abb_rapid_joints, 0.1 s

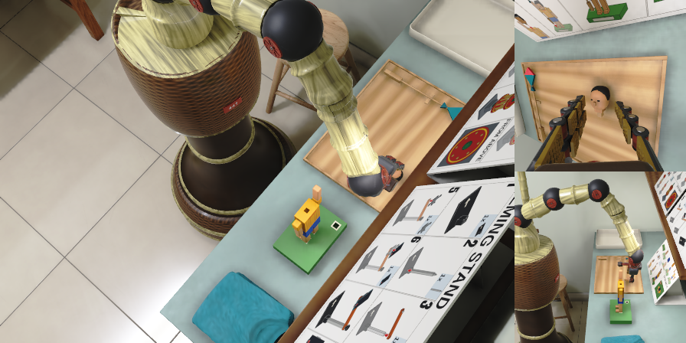R joints -8 62 5 90 -130 -40 131, 606 217 77, -16 47 -87, 19 -85 -50, 48. Torso joints 381. Base. Camera 1010 -303 1541, -39 16 -91, 59 80 -12
MoveAbsJ [-7.8,62.1,4.8,90.2,-130.3,-40.1,130.6], vmax, fine, tool0;
g_MoveTo 48.3;
Set_torso [381.2];
Set_base [0.0,0.0,0.0];

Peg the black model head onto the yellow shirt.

MoveAbsJ [-7.7,62.1,4.9,90.3,-130.1,-40.0,130.3], vmax, fine, tool0;
Set_base [0.1,0.1,0.0];
